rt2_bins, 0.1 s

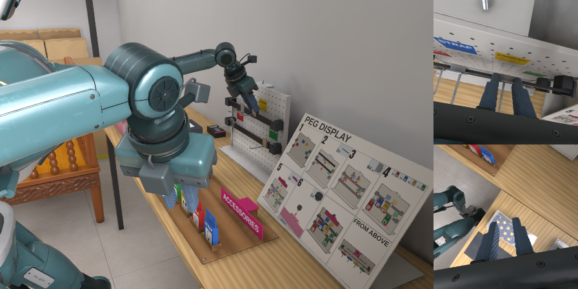R 306 -354 308, 25 34 -91, 79 -61 -1, 22. L 728 235 230, 51 4 -86, 10 -100 1, 21. Base. Camera 196 -765 574, 34 85 -39, 93 -37 0

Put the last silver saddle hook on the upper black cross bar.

0 128 128 128 128 128 128 204 128 128 126 128 128 128 255 128 128 128
